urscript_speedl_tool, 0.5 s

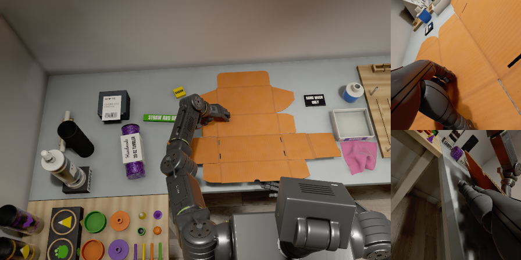R 264 1324 335, -27 96 11, -89 -29 35, 24, tips 47 87 62, 22 121 81, 4 127 89, -14 122 81, -34 104 69. L 28 1319 646, 0 100 1, -98 0 -20, 81, tips 13 10 103, 17 -89 104, 4 -90 105, -11 -90 102, -24 -88 86. Base. Camera 2113, -4 91 42, 100 5 0

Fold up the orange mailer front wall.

speedl(in_tool([-0.001, -0.002, 0.001, 0.00, 0.00, 0.00]), a=5) # right
rq_move(179) # right
set_thumb([0.000, 0.000, 0.000]) # right
set_index([0.000, 0.000, 0.000]) # right
set_middle([0.000, 0.000, 0.000]) # right
set_ring([0.000, 0.000, 0.000]) # right
set_little([0.000, 0.000, 0.000]) # right
speedl(in_tool([0.000, 0.000, 0.000, 0.00, 0.00, 0.00]), a=5) # left
rq_move(0) # left
set_thumb([0.000, 0.000, 0.000]) # left
set_index([0.000, 0.000, 0.000]) # left
set_middle([-0.002, -0.001, -0.002]) # left
set_ring([0.000, 0.000, 0.000]) # left
set_little([0.000, 0.000, 0.000]) # left
set_base([0.000, 0.000, 0.000])
